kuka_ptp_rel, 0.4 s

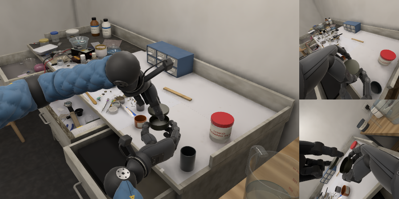R joints 53 -14 -73 74 -40 -57 172, 581 245 115, 54 84 0, 84 -53 -13, 47, tips 16 15 123, 27 83 125, 6 73 123, -15 74 121. L joints 78 43 -56 117 39 -116 122, 582 255 170, 36 -22 -91, -42 -91 5, 35, tips 17 -10 124, 27 -80 125, 6 -44 64, -13 -42 57. Torso joints 281. Camera 207 -216 567, 51 68 -52, 80 -60 -1

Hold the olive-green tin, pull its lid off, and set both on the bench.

R: PTP_REL {A1 0.07, A2 0.01, A3 0.05, A4 0.13, A5 0.10, A6 -0.06, A7 -0.14}
R: GRIP(31.9)
L: PTP_REL {A1 4.58, A2 -3.69, A3 -7.04, A4 -14.60, A5 -0.65, A6 8.35, A7 -4.06}
L: GRIP(20.4)
SET_torso({t1 -0.8})
